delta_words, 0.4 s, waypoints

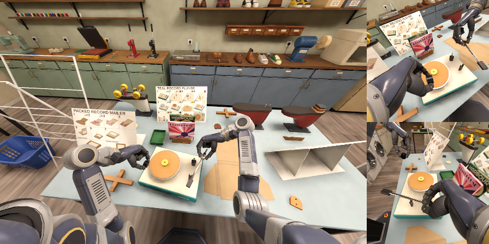R 99 532 324, -30 83 -47, -85 0 53, 16, tips 15 30 124, 24 60 126, 7 62 124, -10 43 56, -22 42 51. L -166 499 263, 40 91 -14, -31 -1 -95, 9, tips 14 -31 124, 15 -65 125, 7 -45 63, -10 -43 55, -22 -42 50. Base. Camera 737, 0 69 73, 100 0 0

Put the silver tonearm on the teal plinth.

R left 33 down 17 away 26 ccw 14 tipleft 1 close 15t505523493i497486494m500491496r500500500l500500500 L right 0 tipaway 0 close 9t502482494i503518494m500500501r500500500l501500500 B500500500
